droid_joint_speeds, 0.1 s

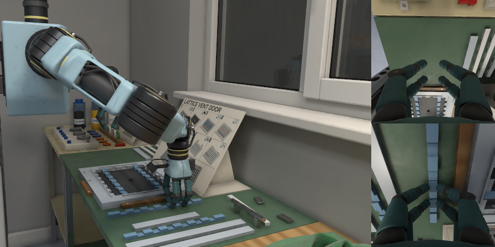R joints 48 55 -78 112 60 -78 -31, 391 -212 14, 0 0 -100, 4 100 0, 11, tips 19 -13 130, 19 14 130, -19 14 130, -19 -13 130. L joints 83 93 -97 125 -98 78 33, 350 375 135, 0 0 -100, 100 1 0, 22, tips 19 19 131, 19 -19 131, -19 -19 131, -19 19 131. Torso joints 688. Base. Camera -34 -1080 421, 45 87 -18, 89 -45 3

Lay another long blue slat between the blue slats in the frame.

[0.12, 0.09, 0.03, 0.19, 0.11, -0.13, 0.06, 1.00, 0.000, 0.000, 0.000, 0.000, 0.000, 0.000, 0.000, 0.000, 0.000, 0.000, 0.000, 0.000, 0.00, 0.01, -0.01, 0.01, -0.01, -0.01, -0.01, 0.80, 0.000, 0.000, 0.000, 0.000, 0.000, 0.000, 0.000, 0.000, 0.000, 0.000, 0.000, 0.000, 0.003, 0.000, 0.000, 0.00]
